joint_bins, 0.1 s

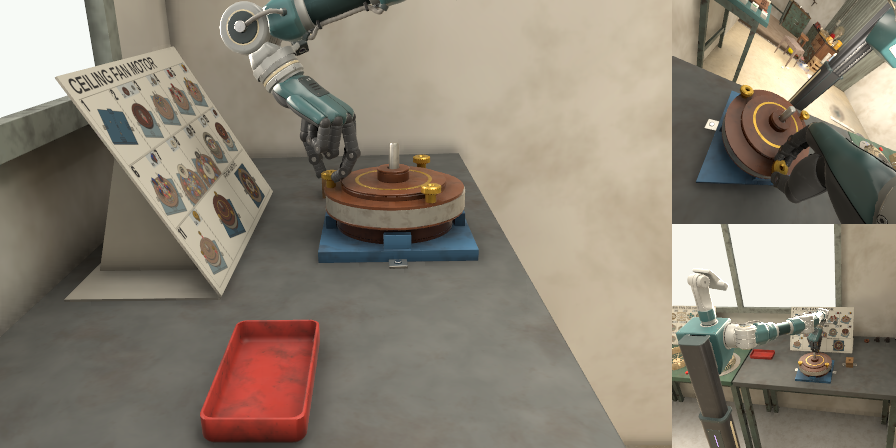R joints 76 43 -96 38 -74 108 18, 518 -406 99, 0 -1 -100, -92 39 0, 13, tips 17 32 124, 23 60 126, 6 60 125, -11 44 56, -22 41 51. Torso joints 759. Base. Camera 458 461 332, 6 -94 -34, -100 -5 -4

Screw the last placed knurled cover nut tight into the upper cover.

128 128 128 128 128 128 128 0 128 128 128 128 128 128 128 128 128 128 128 128 128 128 128 128 128 128 128
